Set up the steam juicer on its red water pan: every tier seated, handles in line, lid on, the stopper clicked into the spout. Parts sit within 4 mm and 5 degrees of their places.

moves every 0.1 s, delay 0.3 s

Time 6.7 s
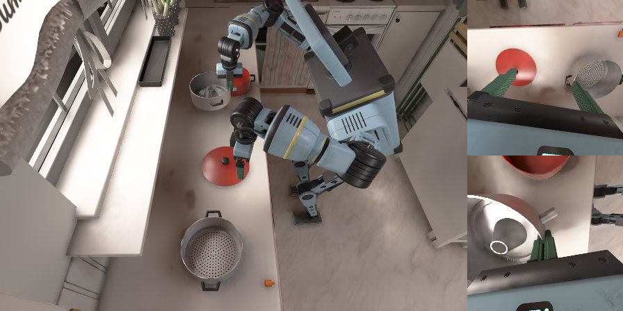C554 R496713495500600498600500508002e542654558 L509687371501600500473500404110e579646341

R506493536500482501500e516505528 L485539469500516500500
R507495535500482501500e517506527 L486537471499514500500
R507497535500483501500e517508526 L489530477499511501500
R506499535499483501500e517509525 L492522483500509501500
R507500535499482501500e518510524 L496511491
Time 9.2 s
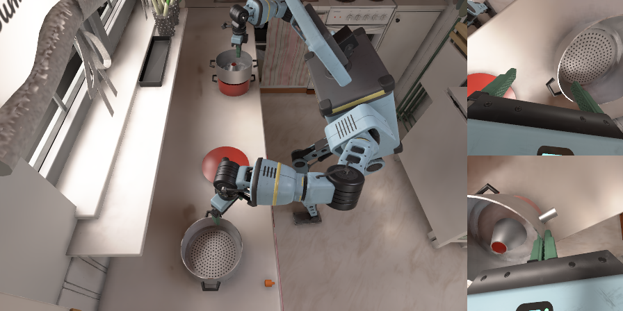C554 R507715562499600498528502596002e574673600 L496719346500600500435500424110e572662335

R500500500498500500500
hold
hold
R500501499500500499540 L500500500500501500460
R500501499500500499540 L500500500500501500460
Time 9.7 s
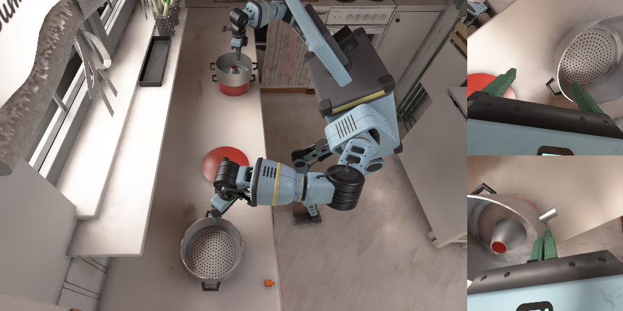C554 R506719562499600498528503596002e574674600 L496719346500600500435500424110e572662335

R501500500500500500532 L500500500500500500460
L500500500500499500460
R500500500 L500500500500500500471
hold
L500500500
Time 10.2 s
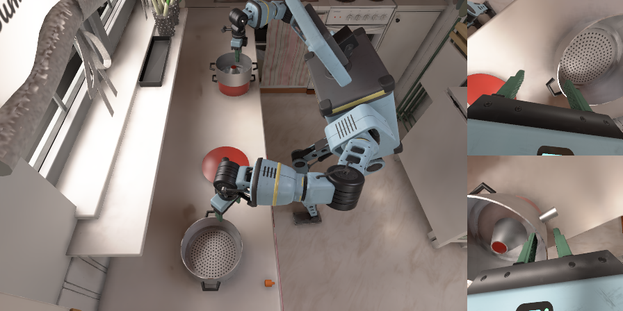C554 R506719562500600498528502596044e574674600 L496719346500600500434500425065e572662335

hold
R500498500 L501499498
R500487501 L506497486500504500500
R500475501 L511495474500507500500
R500471499 L513499471500508500500
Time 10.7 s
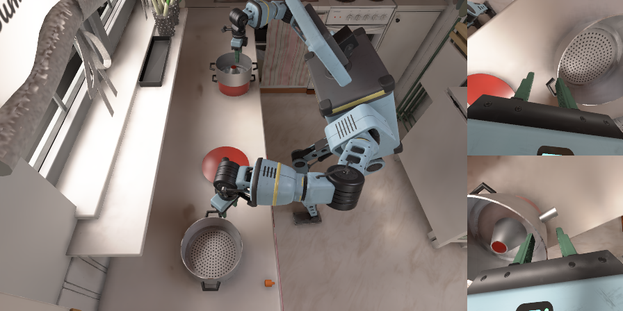C554 R506719562500600498528502596044e574674600 L496719346500600500434500425043e572662335

R500475499 L512504475500507499500
R500486500 L506504486
R500495501e501495499 L502502496500501500500
L500500500
R500500500
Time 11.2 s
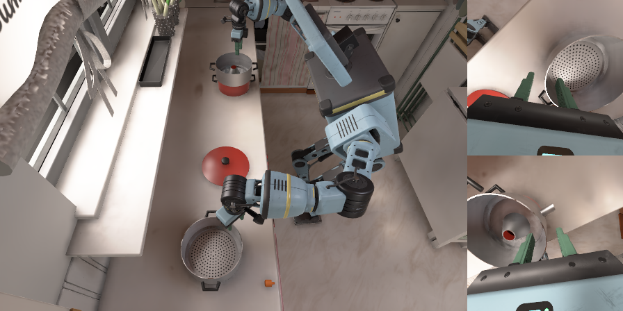C554 R506707562500600498528502596044e573671599 L501719334501600500426500433043e578665331

L499502500
L498511501
L498520501
L499524501
L499523501501499501500
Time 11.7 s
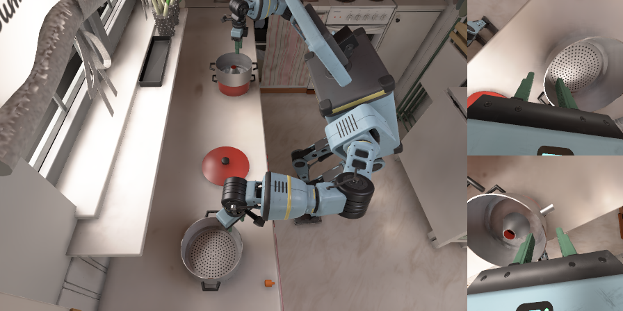C554 R507706562500600498528502596044e573669599 L501721333500600500426500433043e578666331

L499520501
L500517500
L500510500
L500503500
L500500500
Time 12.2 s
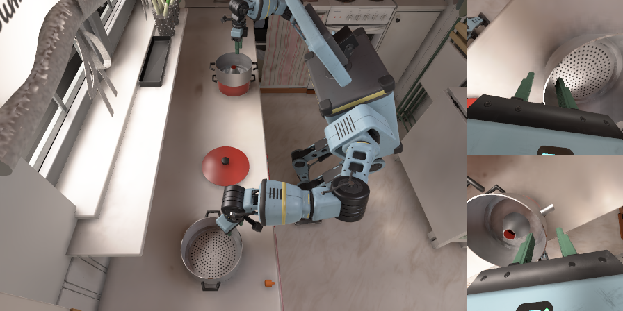C554 R507707562500600498528502596044e573669599 L500732334500600501426500433043e577669330

hold
L500500500500500500460
L500500500500500500460
L500500500500500500461
hold
hold
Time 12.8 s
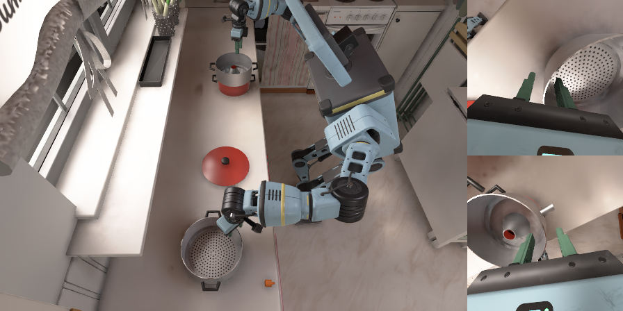C554 R507707562500600498528502596044e573669599 L500734334500600501426500433032e577670330

hold
R500498500 L500498500
R500490500 L500487500
R500483500 L499474500
R500488500 L499464500
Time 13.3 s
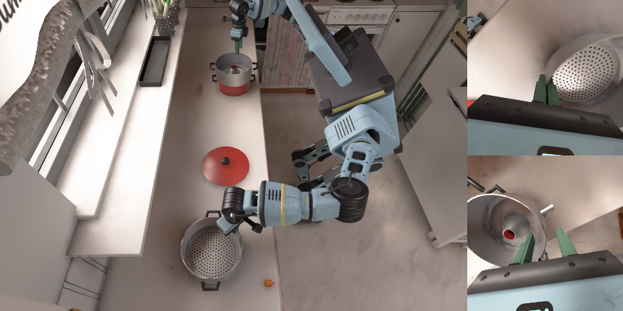C554 R507706562500600498528502596044e573669599 L500734334500600501426500432002e577670330

R500496501 L499461500
L499465500
L499474500
R500500500 L500486500
L500494500
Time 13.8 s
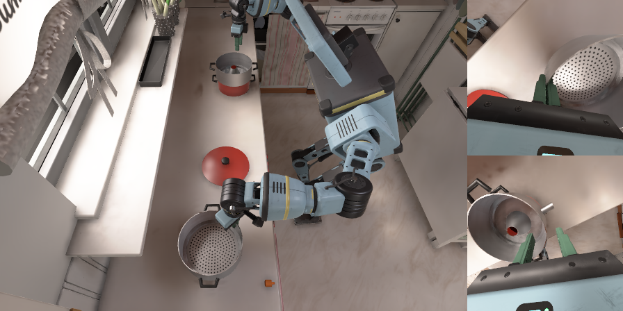C554 R506702562500600498528502596044e573668598 L500718334500600501426501433002e577665331

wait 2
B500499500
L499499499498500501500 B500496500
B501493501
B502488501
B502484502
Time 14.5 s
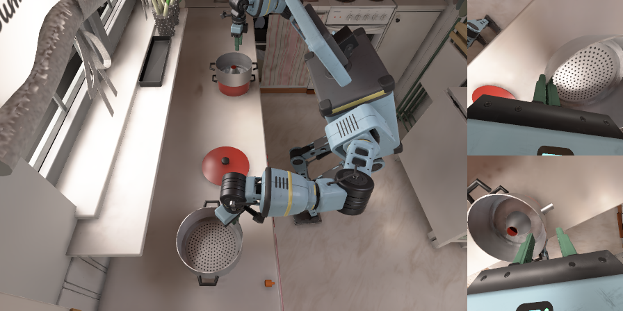C554 R506702563500600498528502596044e573668598 L500714334500600501426501433002e577663333

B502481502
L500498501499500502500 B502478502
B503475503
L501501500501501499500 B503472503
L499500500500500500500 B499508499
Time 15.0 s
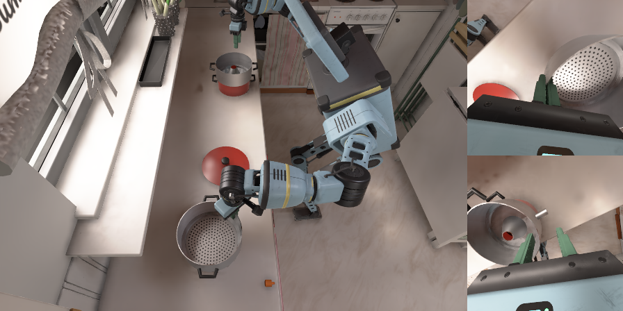C554 R505702570500600498527502596044e570668607 L499713341500600500427500432001e577662342

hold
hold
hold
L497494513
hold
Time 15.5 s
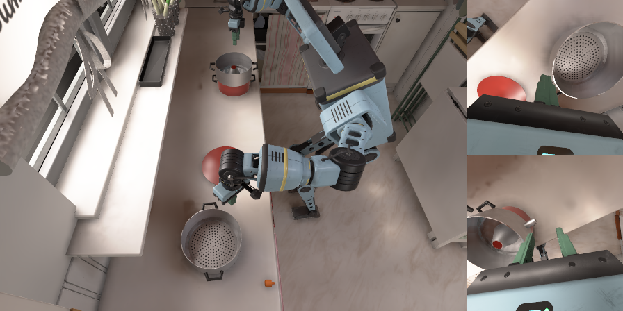C554 R504703575500600497528503596044e570668609 L498712346498600499426498433000e577662343

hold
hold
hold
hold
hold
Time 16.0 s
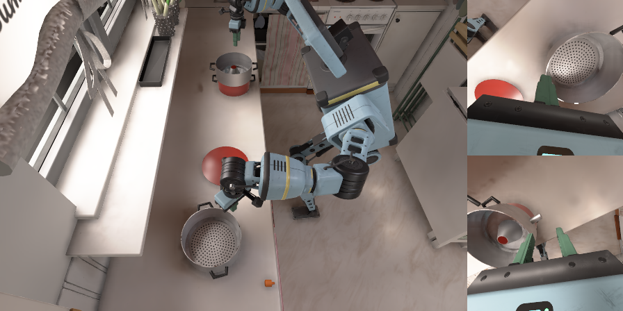C554 R504702572500600498527502596044e570668608 L499713343499600500427499432000e577662342

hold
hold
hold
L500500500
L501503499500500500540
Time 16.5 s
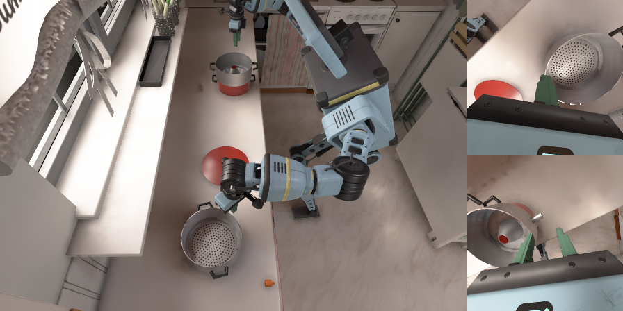C554 R504702572500600498527502596044e570668608 L499713343499600500427499432000e578662342

L501509498500501499540
L501513497500502499540
L501513498501503499532
L501510498
L500505499
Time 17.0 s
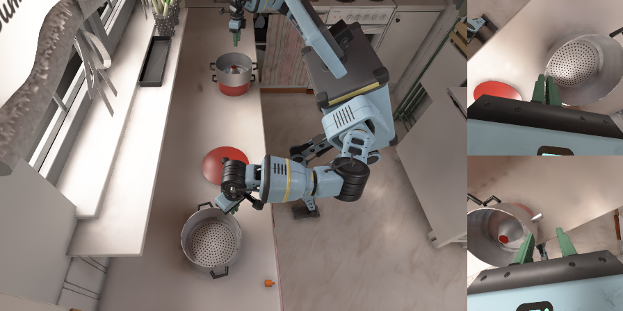C554 R504702572500600498527502596044e570668608 L500715343499600500426499432012e578663342

hold
hold
L500511500
L500522500
L501526499
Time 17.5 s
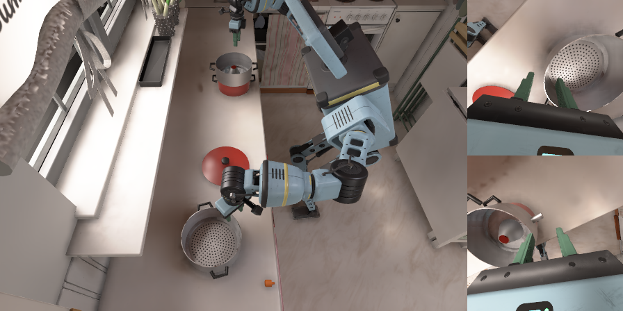C554 R504702572500600498527502596044e570668608 L500719342500600501425500434044e577665341

L500523500
L500521501
R500500500 L500518500
L500510499
L500503500500500501500
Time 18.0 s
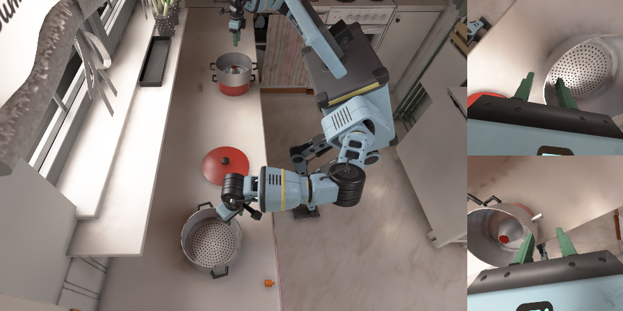C554 R504702572500600498527502596044e570668608 L500729342500600501425501434044e577668340

hold
hold
L500500500500500500460
L500500500500500500460
L500500500500500500463
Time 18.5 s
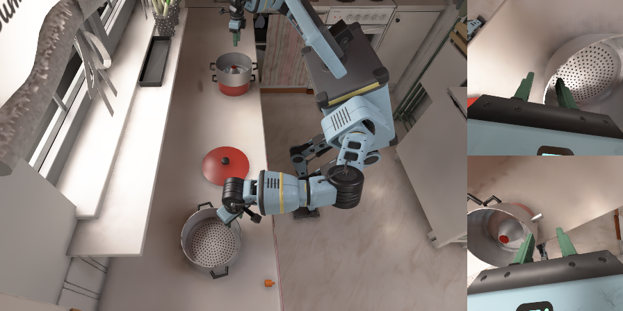C554 R504702572500600498527502596044e570668608 L500734342499600501425500434044e577670340

hold
hold
hold
L500498500
L500487500
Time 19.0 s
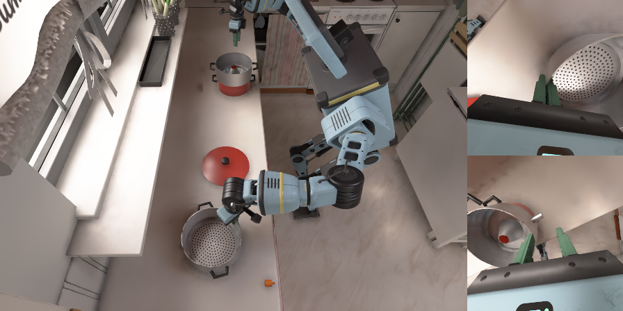C554 R504702572500600498527502596044e570668608 L500734342499600501425500434002e577670340

L500474500
L499464500
L499461500
L499466500
L499474499
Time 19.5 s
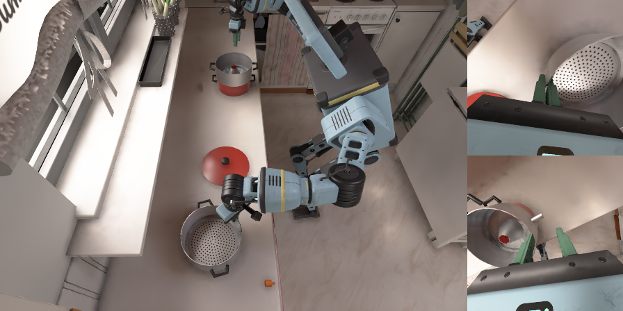C554 R504702572500600498527502596044e570668608 L500727342500600501425501434002e577668340

L500485499
L500494500
hold
hold
hold
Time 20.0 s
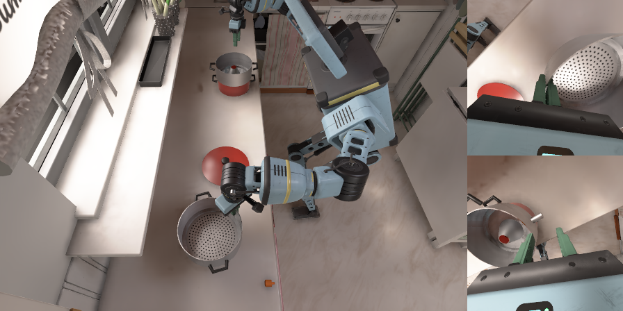C554 R504702572500600498527502596044e570668608 L500714342500600501425501434002e578662342

L499499500498500501500 B500497501
B501492501
B502487501
B502482501
B502479502
B502476502
B503473502
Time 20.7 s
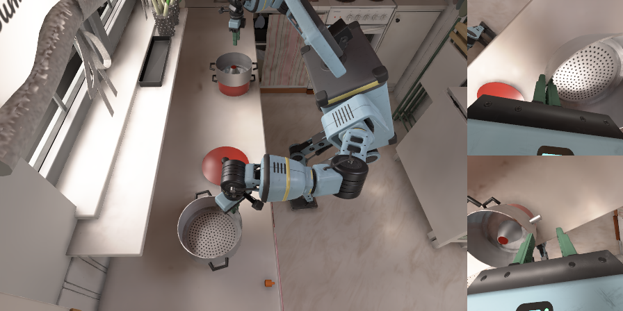C554 R503701574500600498527502596044e569668611 L500714345500600500425500434002e577662345

L500498500 B504470503
B504467503
B504465503
B504464503
B504464504
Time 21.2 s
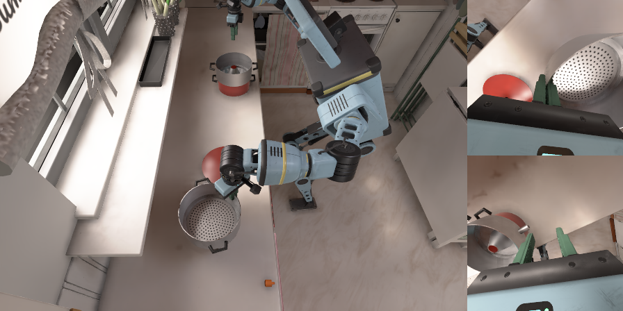C554 R500702589500600498526502597044e565668628 L499714359500600500425500433002e576662362

B504463504
B504464503
B504464503
B503465503
B503467503
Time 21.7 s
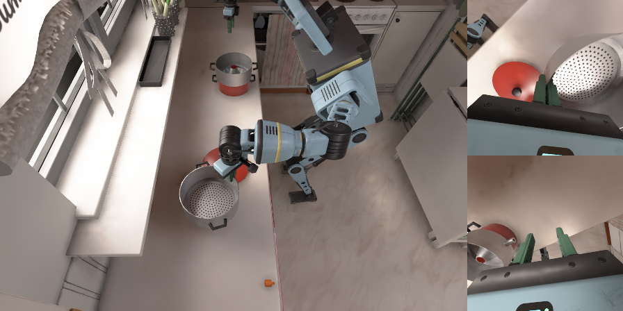C554 R495702608500600498525502597044e560668647 L497714378500600500426500432002e574662382

B503469503
B503472502
B503475502
B503478502
B502483502
